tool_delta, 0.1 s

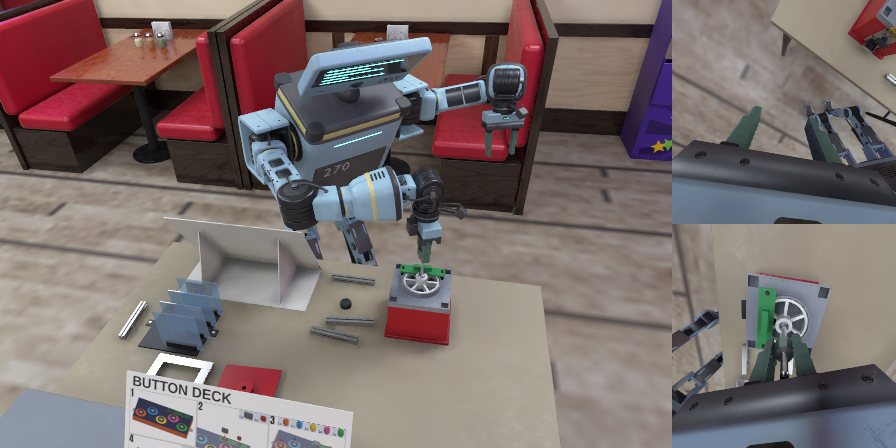R 189 835 1012, 1 100 0, 15 0 -99, 23. L 464 729 1363, 1 99 -17, -100 -1 -10, 62. Base. Camera 1074, -3 58 81, 100 5 0

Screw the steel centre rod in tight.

R498499499501500554477 L500501500 B500500500
